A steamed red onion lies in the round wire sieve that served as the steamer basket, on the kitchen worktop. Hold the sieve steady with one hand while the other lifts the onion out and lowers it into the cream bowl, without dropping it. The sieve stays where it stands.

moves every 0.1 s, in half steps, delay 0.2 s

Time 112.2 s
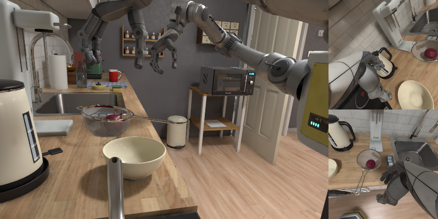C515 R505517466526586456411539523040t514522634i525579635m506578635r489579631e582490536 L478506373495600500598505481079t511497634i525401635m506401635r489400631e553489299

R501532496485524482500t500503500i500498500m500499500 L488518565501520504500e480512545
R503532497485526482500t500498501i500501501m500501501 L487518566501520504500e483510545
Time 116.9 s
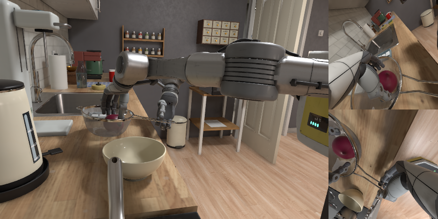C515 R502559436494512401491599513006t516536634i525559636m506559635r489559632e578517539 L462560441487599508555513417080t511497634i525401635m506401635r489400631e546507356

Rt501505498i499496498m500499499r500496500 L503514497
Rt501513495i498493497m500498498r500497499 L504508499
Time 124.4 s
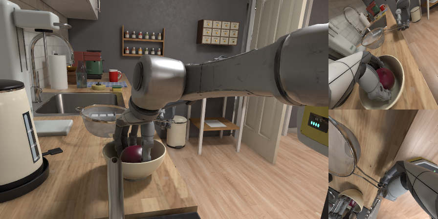C515 R502559436494512401491599513004t516537634i525556636m507557635r489557631e578518539 L490563374501600500555500417069t511493634i525410635m507406635r489411631e558497285

Rt499494500i500508500m500508500r500508500 Lt499504500i500496500m500497500r500496500
R503498500t499491500i500512500m500512500r500509500
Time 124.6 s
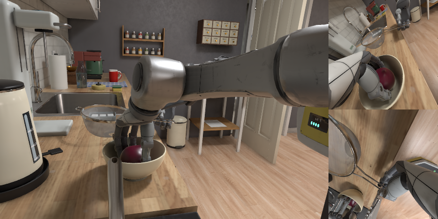C515 R502559436494512401491599512004t516537634i525557636m507558635r489558631e578518539 L490563374501600500555500417070t511494634i525409635m507405635r489410631e558497285

Rt499494500r500510500 Lt500501500
Rt500498500 Lm500498500
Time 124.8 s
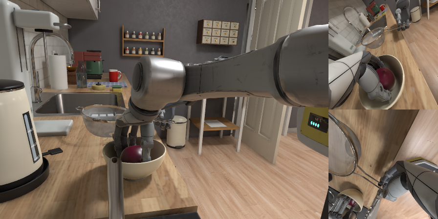C515 R502559436494512401491599512013t516533634i525562635m507563635r489562631e578518539 L490563374501600500555500417074t511496634i525406635m507404635r489407631e558497285

Rt500501500 Lt500499500
R503498503t500502500 L501494499
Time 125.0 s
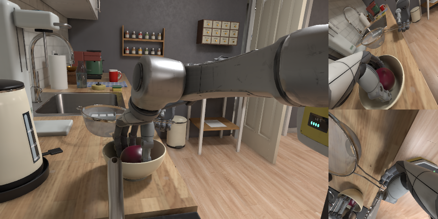C515 R502559436494512401491599512024t515529634i525569636m507569635r489568631e578518539 L490563374500600500555500417075t511496634i525406635m507404635r489406631e558497285

R504498518 L501476499m500498500
R505496542 L504452499m500498500e501470507
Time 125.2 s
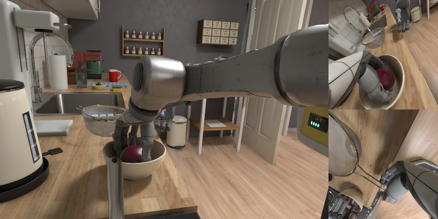C515 R502559436494512401491599512024t515530634i525570636m507570635r489570631e578518539 L490563374501600500555500417075t511496634i525405635m507404635r489406631e558497285

R508494565 L506428500i500498500r500498500
R510492581 L506412500i500497500m500501500r500496500
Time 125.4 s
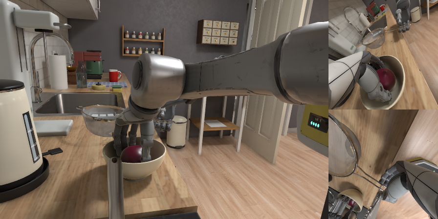C515 R503559439494512401491599512023t515531634i525570636m507570635r489570631e581515540 L489559374500600500555500417075t511496634i525405635m507402635r489406631e559494285

R509482589 L510404499
R511470588e542442506 L517402500
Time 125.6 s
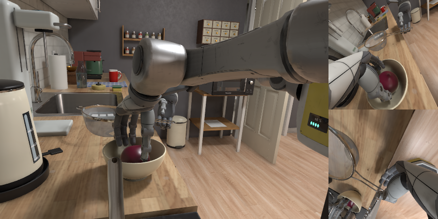C515 R503558447494512401491599512023t515531634i525570636m507570635r489570631e586509541 L490551374500600500555500417076t511496634i525404635m507402635r489405631e560489286

R515456572e541470507 L527408504
R517446557e540504512 L532420507
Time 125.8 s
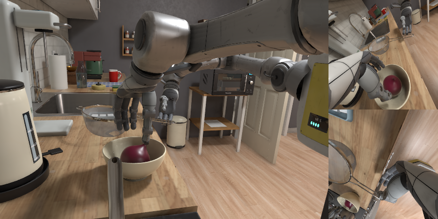C515 R504556457494512401491599512023t515531634i525570636m507570635r489570631e590501541 L491540374500600500555500417076t511495634i525403635m507403635r489403631e562484285

R515450538 L532444507
R513462521 L527464507
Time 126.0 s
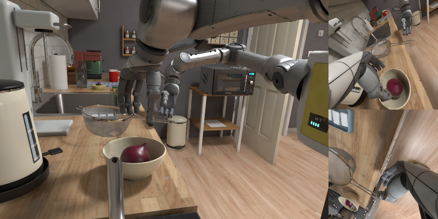C515 R505552465494512401491599513023t515531634i525570636m507570635r489570631e595502543 L494531375500600500555500417076t511495634i525403635m507403635r488402631e564479285

R506480509 L514482500
R503492500500500500500 L506494497
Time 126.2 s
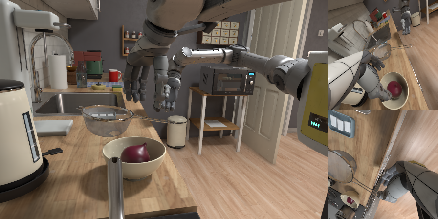C515 R507547469494512401491599513023t515531634i525570636m507570635r489570631e598504544 L497525376500600500555500417076t511495634i525403635m507403635r489402631e565476285

hold
hold
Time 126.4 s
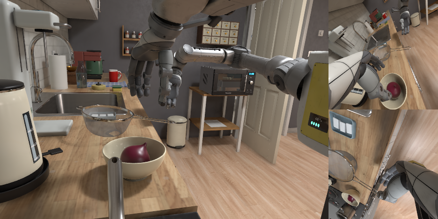C515 R507545469494512401491599513023t515531634i525570636m507570635r489570631e598504544 L498524376500600500555500417076t511495634i525403635m507403635r488402631e565476285

hold
hold
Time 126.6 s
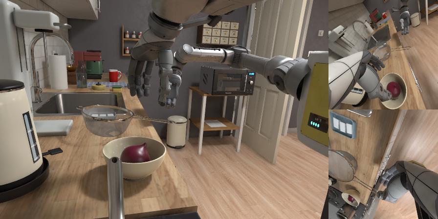C515 R507545469494512401491599513023t515531634i525570636m507570635r489570631e598505544 L498524376500600500555500417076t511495634i525403635m507403635r488402631e565476285

hold
hold
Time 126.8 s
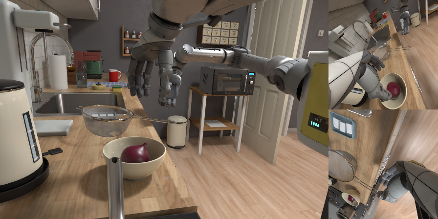C515 R507545469494512401491599513023t515531634i525570636m507570635r489570631e598505544 L498524376500600500555500417076t511495634i525403635m507403635r489402631e565476285

hold
hold
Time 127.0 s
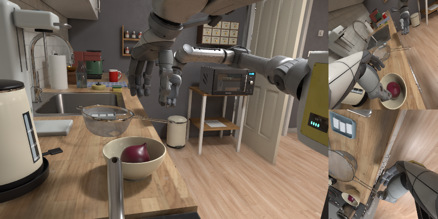C515 R507545469494512401491599513023t515531634i525570636m507570635r489570631e598505544 L498524376500600500555500417076t511495634i525403635m507403635r488402631e565476285

hold
hold
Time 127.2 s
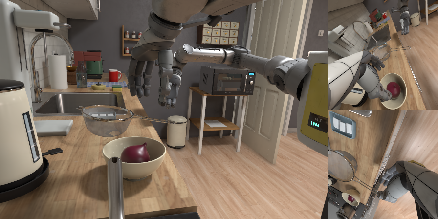C515 R507545469494512401491599513023t515531634i525570636m507570635r489570631e598505544 L498524376500600500555500417076t511495634i525403635m507403635r489402631e565476285

hold
hold
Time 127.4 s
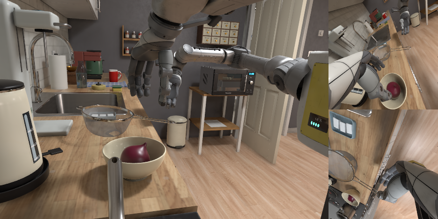C515 R507545469494512401491599513023t515531634i525570636m507570635r489570631e598505544 L498524376500600500555500417076t511495634i525403635m507403635r488402631e565476285

done
